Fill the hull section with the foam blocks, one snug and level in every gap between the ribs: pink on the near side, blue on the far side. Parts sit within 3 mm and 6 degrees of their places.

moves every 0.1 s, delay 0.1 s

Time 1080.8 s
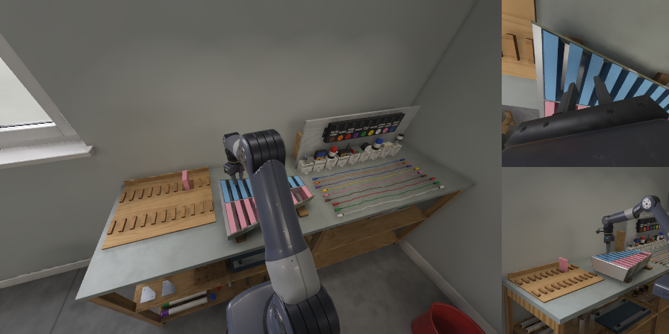C540 R477653403508600494564500577034e500558335

R462499509498456494500
R461499510499456493500
R460499511501455492500
R461499511502456493500
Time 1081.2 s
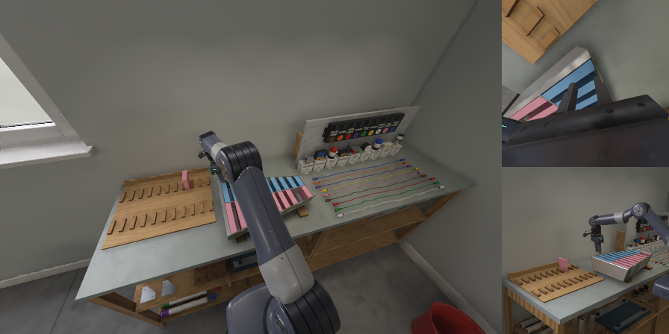C540 R462653407519598498509500600034e486568337

R460499512503456494500
R459499513504456494500
R458499513505456494500
R457498512506456495500
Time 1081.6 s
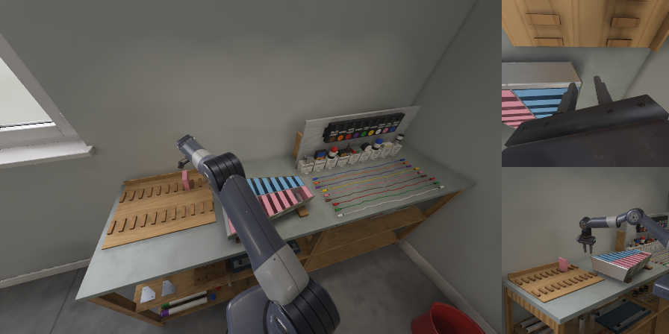C540 R441653414525595520437500578034e476576336

R456498512507455497500
R455498512508454498500
R455500512508456499500
R456504511507462500500
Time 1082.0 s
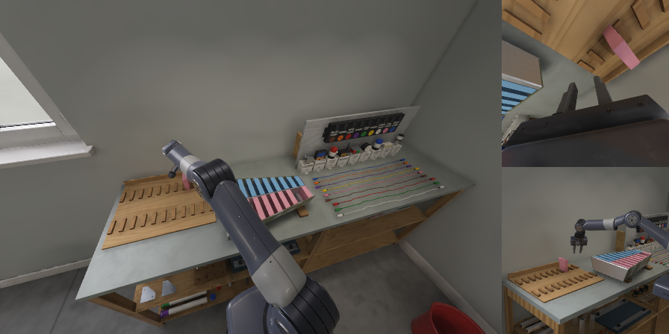C540 R424653419513591539404501529034e470579333

R459508509505468501500
R472512505503480501500
R488512503502492502500
R497507501
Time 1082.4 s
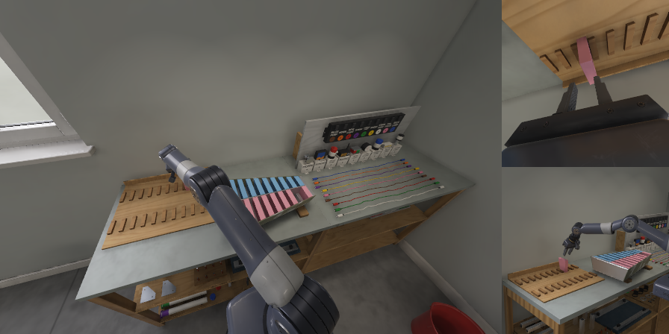C540 R404656423489587548403502475034e467586334

hold
R501499499500500500500
hold
hold
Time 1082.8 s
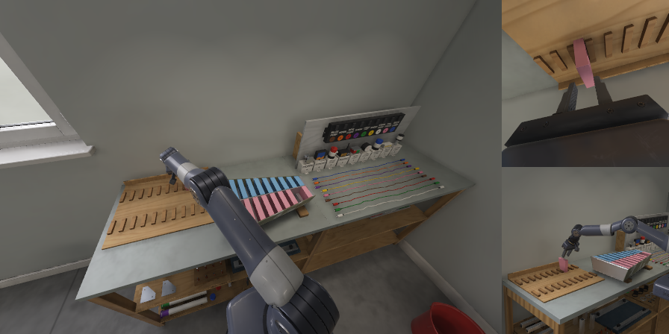C540 R403658424487587548404501473034e466587334

R502499500
hold
R502499500
R503499500
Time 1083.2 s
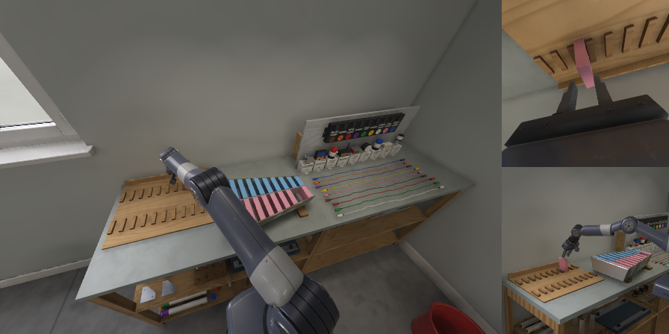C540 R403659424488587548404501473034e466587334

hold
hold
hold
R499504499
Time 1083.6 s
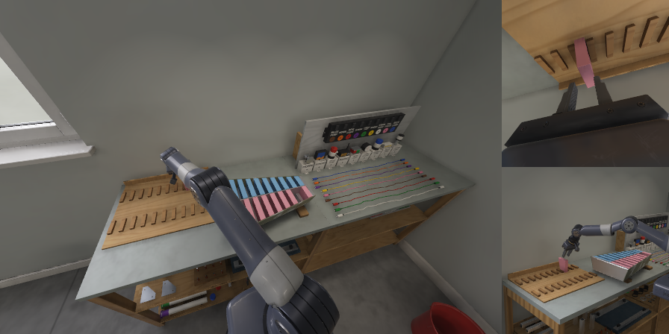C540 R404659424487587548404501473034e466587334

R498510500500500500497
R498516500
R499518500500500500497
R500516499
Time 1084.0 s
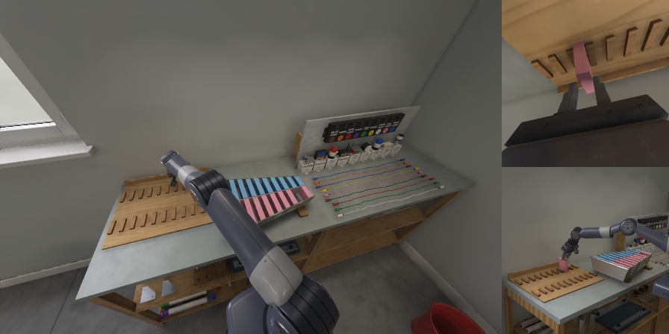C540 R403664424488587548404501473028e465590335

R501510499500500501497
R502505499
R502501500500500500497
hold
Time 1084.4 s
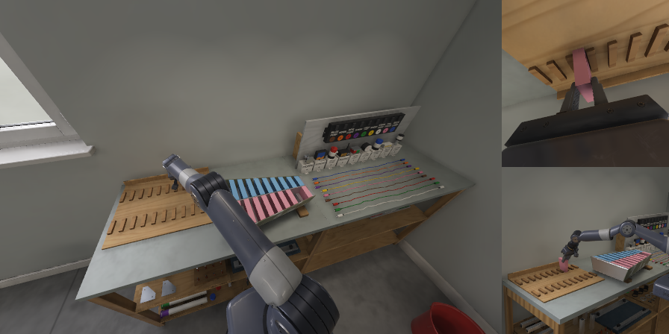C540 R403668424487587548404500473024e465593335

R501499499500500500497
hold
R501499499500500500497
R501498499
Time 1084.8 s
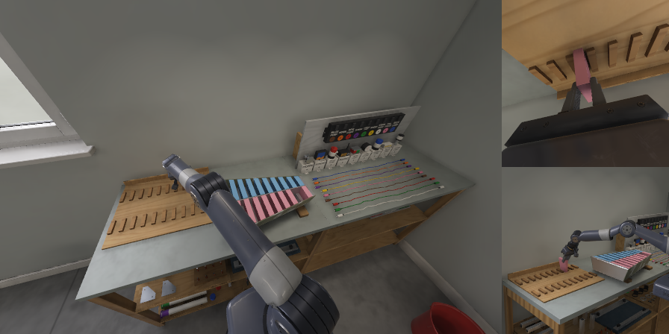C540 R402668424487587548404501473021e465593336

R501495499500500500497
R501487499
R501478500
R502466499500500501497
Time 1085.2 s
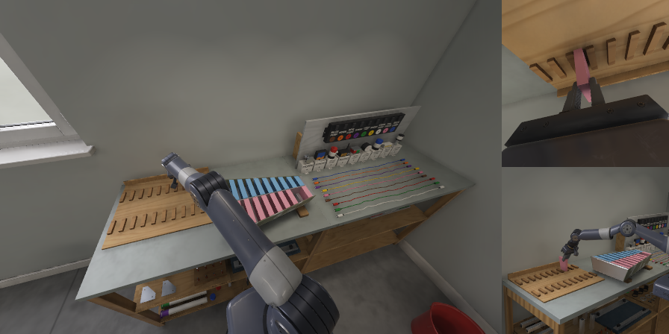C540 R402665424488587548404501473019e465592335

R503454499
R506443498500500500500
R513441497500502500500
R532455495500509500500
